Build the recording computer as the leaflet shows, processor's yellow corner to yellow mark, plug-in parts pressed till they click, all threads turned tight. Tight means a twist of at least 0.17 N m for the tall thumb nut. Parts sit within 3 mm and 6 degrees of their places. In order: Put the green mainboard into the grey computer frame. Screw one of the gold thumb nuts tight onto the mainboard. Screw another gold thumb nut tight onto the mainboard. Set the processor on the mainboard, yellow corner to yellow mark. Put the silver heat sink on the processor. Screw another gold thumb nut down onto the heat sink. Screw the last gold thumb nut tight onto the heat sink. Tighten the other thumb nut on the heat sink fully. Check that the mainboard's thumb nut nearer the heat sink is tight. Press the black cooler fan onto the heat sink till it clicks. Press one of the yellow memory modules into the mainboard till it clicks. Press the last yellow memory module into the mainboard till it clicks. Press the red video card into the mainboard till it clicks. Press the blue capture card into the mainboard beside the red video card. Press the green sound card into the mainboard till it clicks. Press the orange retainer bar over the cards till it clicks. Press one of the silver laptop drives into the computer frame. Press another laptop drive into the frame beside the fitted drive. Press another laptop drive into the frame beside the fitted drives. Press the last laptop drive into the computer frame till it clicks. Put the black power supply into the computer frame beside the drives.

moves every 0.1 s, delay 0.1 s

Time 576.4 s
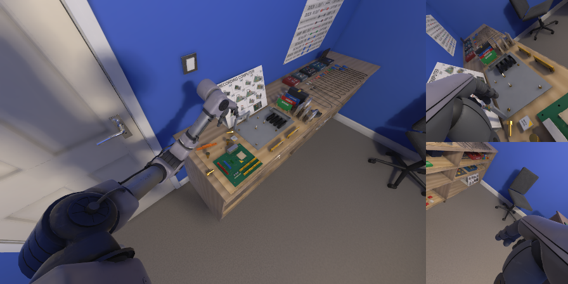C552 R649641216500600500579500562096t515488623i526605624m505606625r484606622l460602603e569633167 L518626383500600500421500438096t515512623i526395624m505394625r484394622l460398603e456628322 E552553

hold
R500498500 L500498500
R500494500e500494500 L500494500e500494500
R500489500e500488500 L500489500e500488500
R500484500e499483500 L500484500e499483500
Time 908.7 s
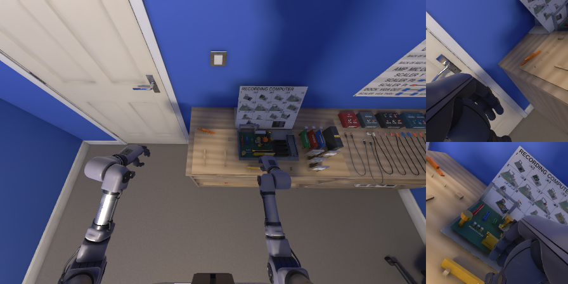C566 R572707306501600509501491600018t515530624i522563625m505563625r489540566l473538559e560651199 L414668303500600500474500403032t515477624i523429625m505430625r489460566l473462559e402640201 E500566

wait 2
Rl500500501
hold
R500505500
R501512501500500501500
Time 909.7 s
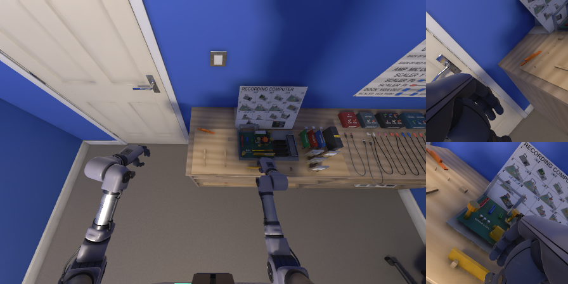C566 R572715306499600509501491600018t515530624i522563625m505563625r489540566l473538560e560651200 L414668303500600500474500403032t515477624i523429625m505430625r489460566l473462559e402640201 E500566

R500510499
hold
hold
Rt500499500i500499500
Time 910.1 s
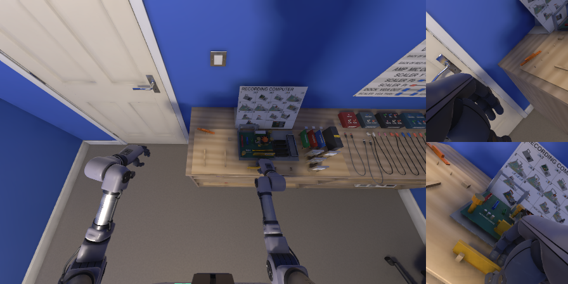C566 R572719306500600509501491600018t515530624i522563625m505563625r489540566l473538560e560651201 L414668303500600500474500403032t515477624i523429625m505430625r489460566l473462559e402640201 E500566

Rt500503500i500496500m500496500
Rt500504500i500495500m500495500
Ri499495500m500495500
Rt500504500i499494500m500495500
Rt500503500i499494500m500495500
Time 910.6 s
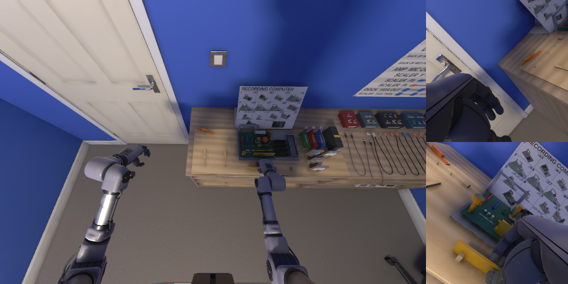C566 R572719306500600509501491600010t515534624i521559626m505559625r489540566l473538560e560651201 L414668303500600500474500403032t515477624i523429625m505430625r489460566l473462559e402640201 E500566

Rt500503501i499494500m500495500
Rt500504500i500499499m500495499
R500501500t501509497i499494497m500495497l500500499
Rt503525489i499486494m500489493r500500497l500500497
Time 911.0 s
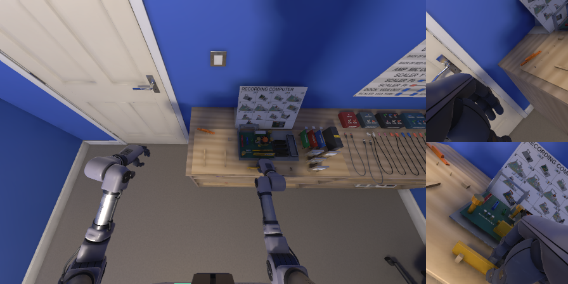C566 R572719306500600509501491600003t515536625i521554626m505554626r489540566l473538560e560651201 L414668303500600500474500403032t515477624i523429625m505430625r489460566l473462559e402640201 E500566

Rt506538479i498478490m500482489
Rt506540476i498477489m500481488r500500497l500500497
Rt507540476i498476488m500480488r500500497l500500498
Rl500500498
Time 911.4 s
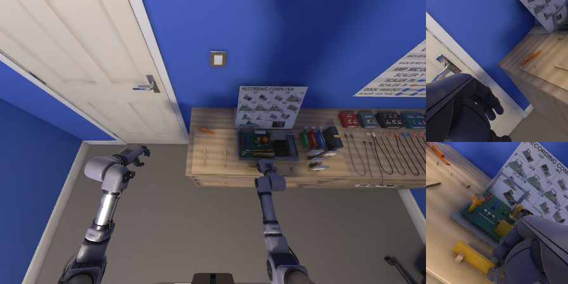C566 R571719306500600509501491600000t514539624i521553626m505553625r489540563l473538557e560651201 L414668303500600500474500403032t515477624i523429625m505430625r489460566l473462559e402640201 E500566

Rt507539477r500500497l500500498
Rr500501497l500500498
R500494500
R500486500r500501497l500501498
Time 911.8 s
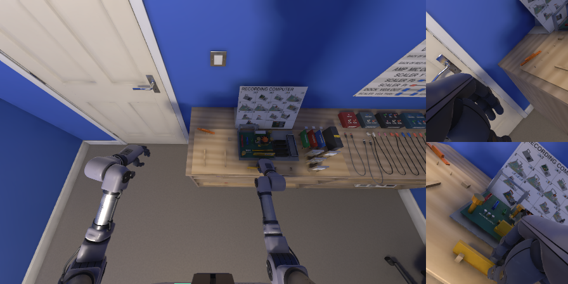C566 R571719306499600509501491600000t514539624i521553626m505553625r489540559l473538554e560651201 L414668303500600500474500403032t515477624i523429625m505430625r489460566l473462559e402640201 E500566

R501477501
R502470504
R504468510r500501499l500501499
R506472517501500500500
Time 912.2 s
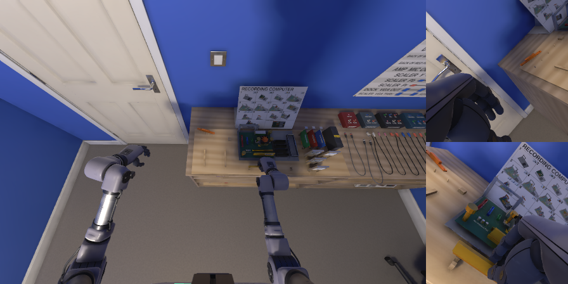C566 R572710306500600509501491600000t514539624i521553626m505553625r488541556l473539552e560651199 L414668303500600500474500403032t515477624i523429625m505430625r489460566l473462559e402640201 E500566

R510480526
R513490533
R516497540
R517502544
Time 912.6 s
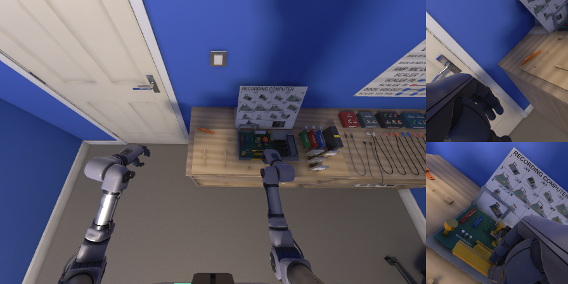C566 R576702316500600510501490600000t514539624i521553626m505553625r488542556l472540552e564651208 L414668303500600500474500403032t515477624i523429625m505430625r489460566l473462559e402640201 E500566

R516507541
R513511534501500499500
R508514522
R504514510
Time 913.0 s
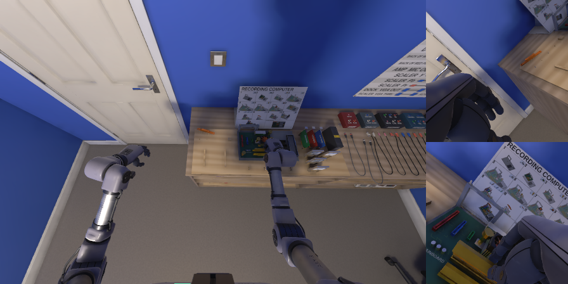C566 R582705333500600510500490599000t514539624i521553626m505553625r488542556l472540551e568648226 L414668303500600500474500403032t515477624i523429625m505430625r489460566l473462559e402640201 E500566

R501510502
R500505499
hold
hold
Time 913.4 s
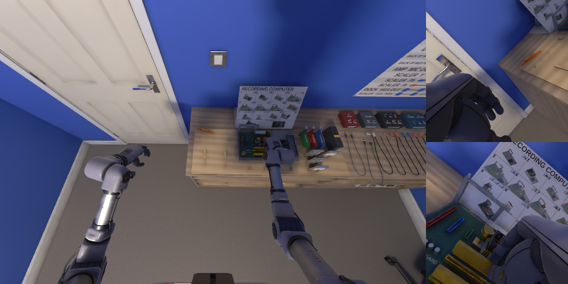C566 R583709336500599511500489599000t514539624i521553626m505553625r488542556l472540551e567647230 L414668303500600500474500403032t515477624i523429625m505430625r489460566l473462559e402640201 E500566

hold
R499503500500500501500
R500505499
R500506499500500501500
R500506499500500501500
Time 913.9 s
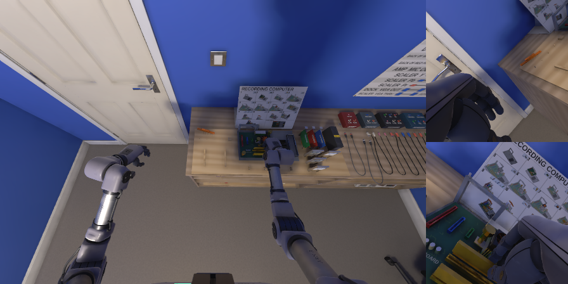C566 R583710336499599511501489599000t514539624i521553626m505553625r488542556l472540551e567647230 L414668303500600500474500403032t515477624i523429625m505430625r489460566l473462559e402640201 E500566

R500505500
R500505500
R500505500
Rt508539477i498475487r500501500l500501499
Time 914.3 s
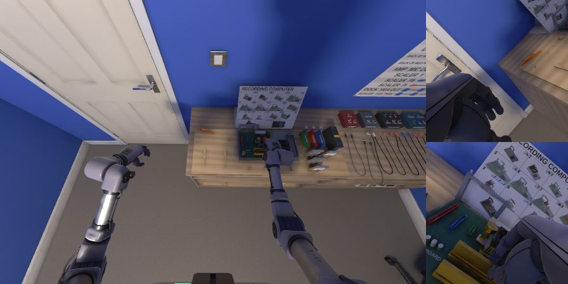C566 R583712335498599511501489599000t514539624i521553626m505553625r488542556l472540551e568647230 L414668303500600500474500403032t515477624i523429625m505430625r489460566l473462559e402640201 E500566

hold
hold
R500502500
R500503500498500501500
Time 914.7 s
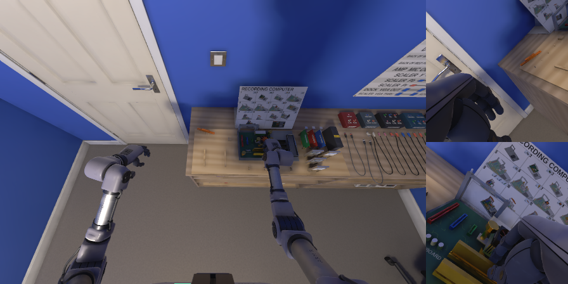C566 R583713336498599511501489599000t514539624i521553626m505553625r488543556l472541551e567647230 L414668303500600500474500403032t515477624i523429625m505430625r489460566l473462559e402640201 E500566

R500504500497500500500
R499506499
R499508498
R499510496
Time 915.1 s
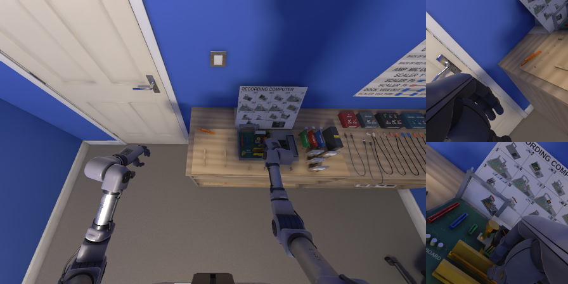C566 R583713336499600509500491600000t514539624i521553626m505553625r488543556l472541551e567647232 L414668303500600500474500403032t515477624i523429625m505430625r489460566l473462559e402640201 E500566

R498512495
R497513494
R497514494
R497514494
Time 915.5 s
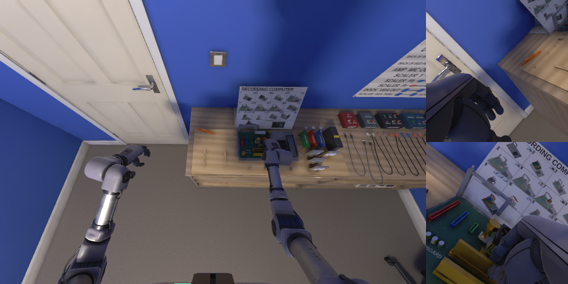C566 R583715336499600509500491600000t514539623i521553626m505553625r488543556l472541551e567647232 L415668303500600500474500403032t515477624i523429625m505430625r489460566l473462559e402640201 E500566

R496516493
R499500499499500500500
hold
R499501500499500501500
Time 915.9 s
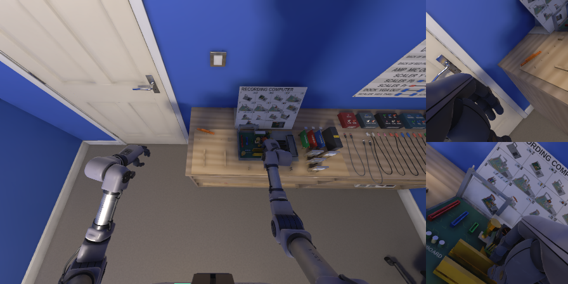C566 R583715336499600509500491600000t514539623i521553626m505554625r488543556l472541551e567647231 L414669303500600500474500403032t515477624i523429625m505430625r489460566l473462559e402640201 E500566

hold
hold
hold
R500501498499500500500
R500501496498500500500
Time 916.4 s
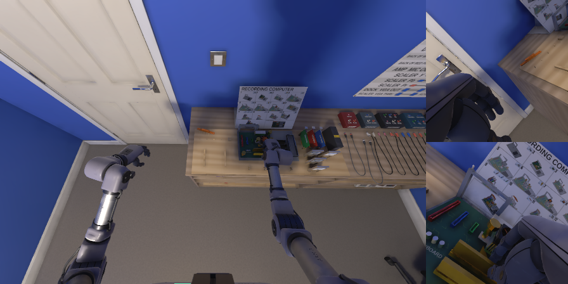C566 R583714336498600509500491600000t514539623i521553626m505554625r488543556l472541551e567647232 L414668303500600500474500403032t515477624i523429625m505430625r489460566l473462559e402640201 E500566

hold
hold
hold
R500502499
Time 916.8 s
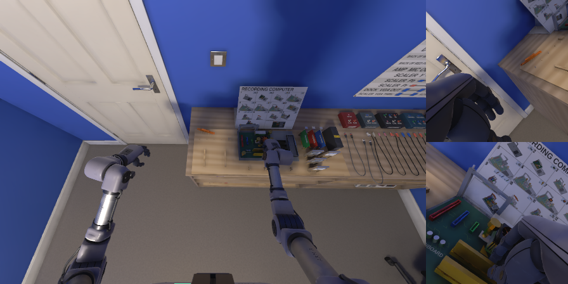C566 R583714335498600508500492600000t514539623i521553626m505554625r488543556l472541551e567647232 L414668303500600500474500403032t515477624i523429625m505430625r489460566l473462559e402640201 E500566

R500502500t505530485i498481492m500484491
Rt501511496i499493497m500494497
Rt500499500i500501500m500501500
R500502499
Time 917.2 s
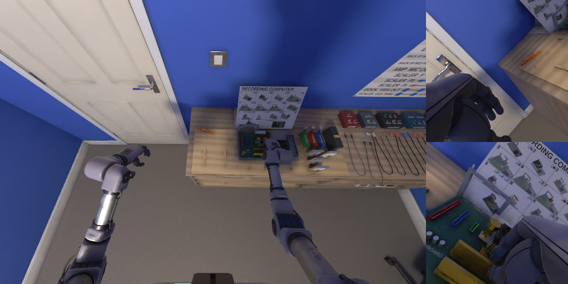C566 R583714336498600507500493600000t514539624i521554626m505554625r488543556l472541551e567646232 L414668303500600500474500403032t515477624i523429625m505430625r489460566l473462559e402640201 E500566

Ri500501500m500501500
Rt500500499i500501500m500501500
R500501500t500498500i500503500m500503500
Rt500495500i501507499m500507500r500499503l500499502
Rt501495500i501505499m500508500r500498506l501498505
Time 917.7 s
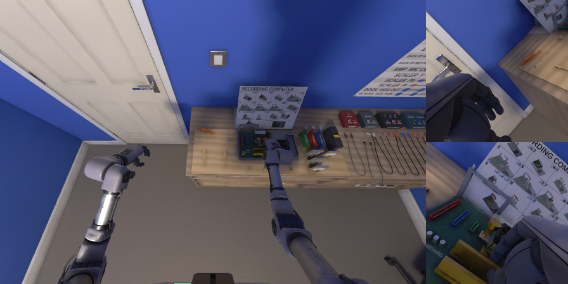C566 R583715335499600507500493600005t514536623i521556626m505555625r488543556l472541551e567646232 L414668303500600500474500403032t515477624i523429625m505430625r489460566l473462559e402640201 E500566

Rt501498501m500508501r500497507l501497506
R500499502i500500501m500508501r500498506l500498506
R500492502i500499500m500509502r500499504
R500482503m500509502l500500502
